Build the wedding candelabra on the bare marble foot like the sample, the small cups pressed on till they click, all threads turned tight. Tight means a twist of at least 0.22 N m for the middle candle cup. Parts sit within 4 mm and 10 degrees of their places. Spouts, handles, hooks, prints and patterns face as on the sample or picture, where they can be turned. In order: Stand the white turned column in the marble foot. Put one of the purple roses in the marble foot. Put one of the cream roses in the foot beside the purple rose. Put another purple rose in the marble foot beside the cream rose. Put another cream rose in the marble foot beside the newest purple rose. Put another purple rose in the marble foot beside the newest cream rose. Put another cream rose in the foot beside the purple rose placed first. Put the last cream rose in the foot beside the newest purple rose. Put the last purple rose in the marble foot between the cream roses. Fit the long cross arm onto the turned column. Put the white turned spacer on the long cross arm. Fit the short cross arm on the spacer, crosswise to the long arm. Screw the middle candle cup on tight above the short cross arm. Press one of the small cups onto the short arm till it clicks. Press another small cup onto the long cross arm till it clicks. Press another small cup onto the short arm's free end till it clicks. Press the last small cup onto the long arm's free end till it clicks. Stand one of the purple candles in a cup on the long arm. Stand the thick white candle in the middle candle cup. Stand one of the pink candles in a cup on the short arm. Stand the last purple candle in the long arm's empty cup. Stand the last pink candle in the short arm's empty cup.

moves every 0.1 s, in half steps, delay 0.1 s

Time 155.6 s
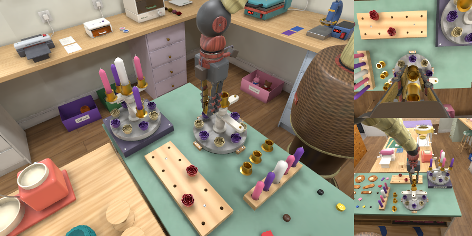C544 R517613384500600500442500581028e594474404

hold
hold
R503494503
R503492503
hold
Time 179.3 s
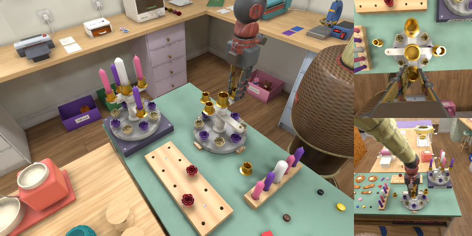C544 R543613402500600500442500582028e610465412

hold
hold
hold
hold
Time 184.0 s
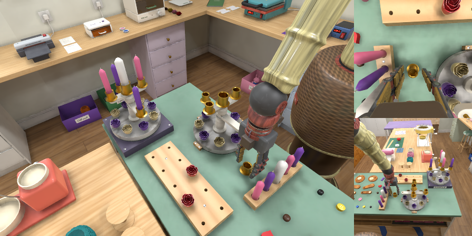C544 R547649350501600500442500582054e593490379

R504508501
hold
hold
hold
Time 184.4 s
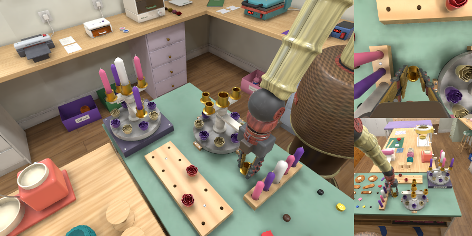C544 R547652350500600500442500582029e592492378

R501474501
R501450501
R502422504
R502406510
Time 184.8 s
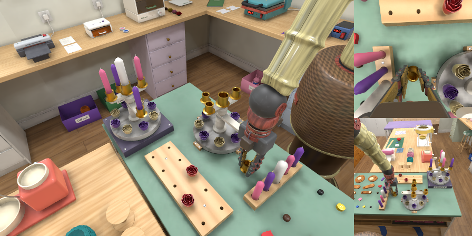C544 R547647350500600500442500582028e594488379

R501398520
R497404533
R493416553
R492432571
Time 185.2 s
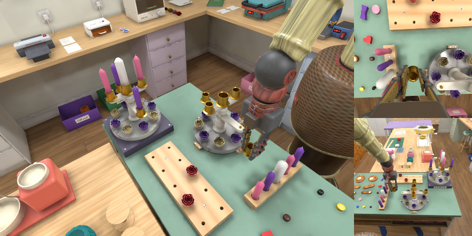C544 R546627353499600499442500582028e603475387

R490450577
R493468574
R495492560
R498510541
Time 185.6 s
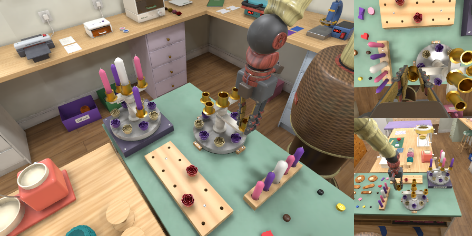C544 R544617369500600499442501582028e608468397

R498516523
R500514508
hold
hold
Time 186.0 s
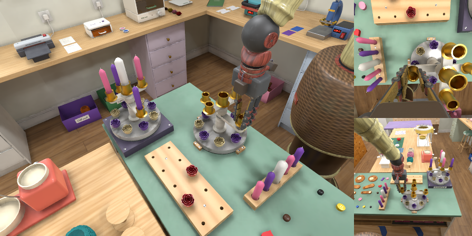C544 R543620374500600500442500582028e606470399

R503496503
hold
hold
hold
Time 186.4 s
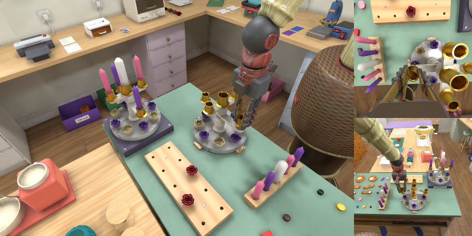C544 R544620375500600500442500582028e606470399

hold
R500498500
R500500500
R501504501
R504506501
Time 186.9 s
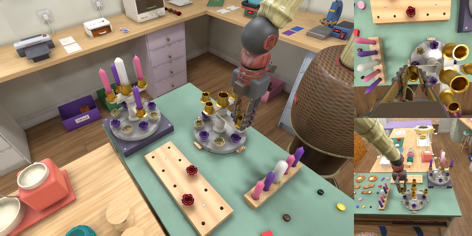C544 R543621374500600500442500582028e605470399

R503506500
R501506501
R501506501
R503506503
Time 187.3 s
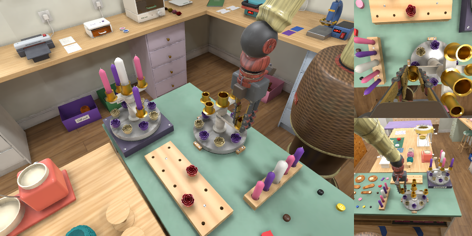C544 R543623374500600500442500582028e604471398

R503506503
R503510503
R503514503
R503518503
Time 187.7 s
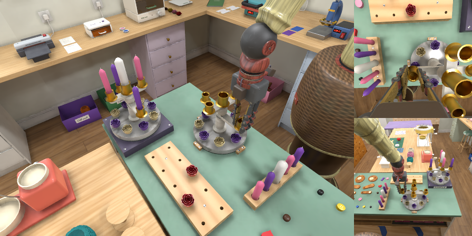C544 R543624374500600500442500582028e603472398

R503522503
R503524503
R503528503
R503532503
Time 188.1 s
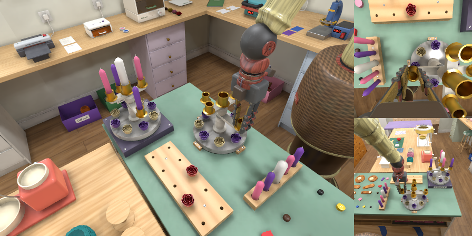C544 R543624374500600500442500582028e603472398

R500498500
R501498501
hold
hold
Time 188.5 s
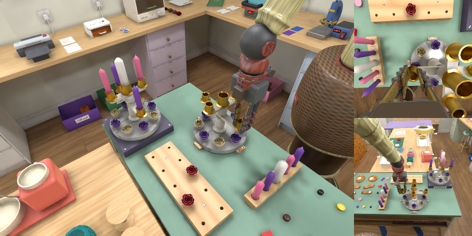C544 R543624374501600500442500582028e603472398

hold
hold
R503494503
R503492503
hold
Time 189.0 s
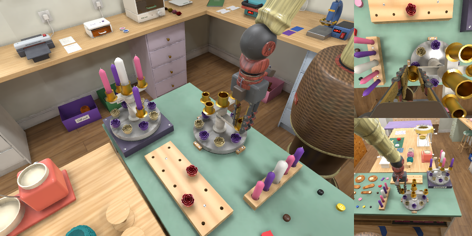C544 R543624374500600500442500582028e603472398

hold
R503494503499500501511
hold
hold
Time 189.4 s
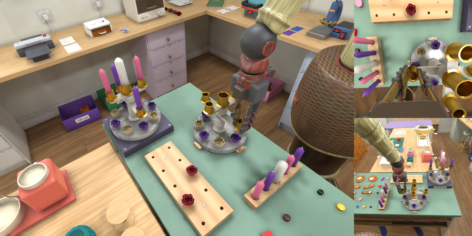C544 R543624374500600500442500582028e604472398

hold
hold
hold
hold
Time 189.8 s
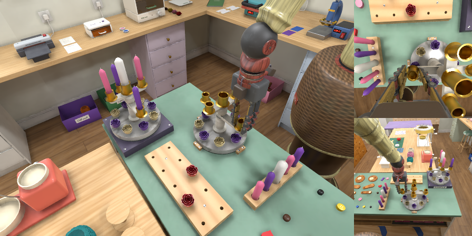C544 R543624374500600499442500582039e604471398

hold
hold
R503486503500500500504
R503472503
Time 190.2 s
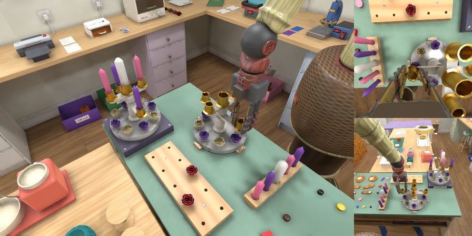C544 R543624374500600500442500582039e604472398

R501458501
R504450498
R509454481
R515464460
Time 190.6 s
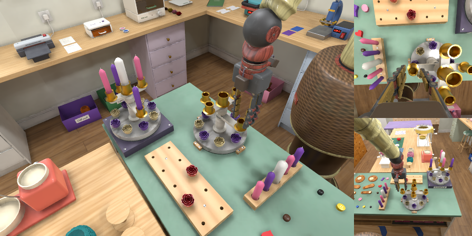C544 R543615374500600499442500582043e608468400

R525478431
R528486406
R533494395
R535502395
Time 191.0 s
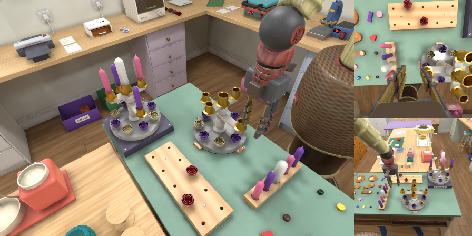C544 R548611357500600500442500582043e612466395

R536514398
R532524405
R526540426
R517554451
